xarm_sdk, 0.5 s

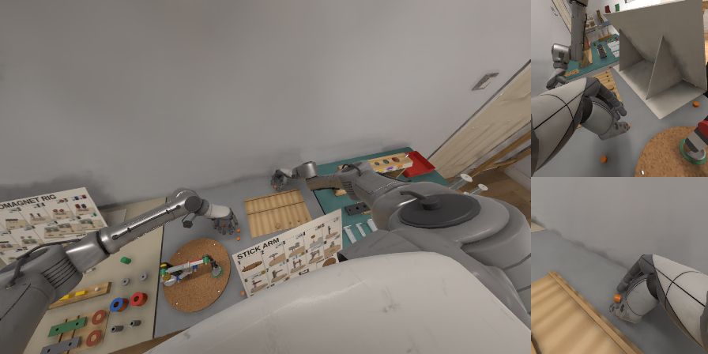R 638 -322 16, -11 53 -84, 98 19 0, 15, tips 15 29 134, 16 74 135, 7 46 76, -11 43 69. L 445 3 121, -31 5 -95, 14 99 0, 11, tips 16 -37 134, 25 -64 135, 7 -64 135, -11 -65 131. Base. Head -24 52. Camera 125 -32 856, 56 -25 -79, -41 -91 0
right.set_servo_cartesian([637.9, -322.4, 16.2, -179.9, -32.8, 101.1])
right.set_gripper_position(123)
right.move_thumb(15.0, 28.8, 133.5)
right.move_index(15.9, 74.0, 135.3)
right.move_middle(7.2, 46.0, 75.5)
right.move_ring(-10.7, 43.4, 68.6)
left.set_servo_cartesian([445.2, 3.1, 121.4, 179.9, -18.2, 172.0])
left.set_gripper_position(88)
left.move_thumb(16.3, -37.2, 134.3)
left.move_index(24.5, -64.2, 135.1)
left.move_middle(6.7, -64.1, 135.3)
left.move_ring(-11.2, -64.8, 131.4)
base.move(0.0, 0.0, 0.0)
head.move(-24.1, 52.0)

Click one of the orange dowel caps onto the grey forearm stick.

right.set_servo_cartesian([637.0, -321.8, 32.9, -180.2, -27.8, 101.2])
right.set_gripper_position(106)
right.move_thumb(15.2, 29.8, 134.3)
right.move_index(16.1, 72.3, 135.3)
right.move_middle(6.8, 47.1, 79.9)
right.move_ring(-10.7, 43.5, 71.0)
left.set_servo_cartesian([445.1, 3.2, 121.5, 179.9, -18.2, 172.0])
left.set_gripper_position(92)
left.move_thumb(16.7, -37.1, 134.3)
left.move_index(24.6, -64.3, 135.1)
left.move_middle(6.9, -64.2, 135.0)
left.move_ring(-11.2, -65.2, 131.4)
base.move(0.1, -0.2, 0.0)
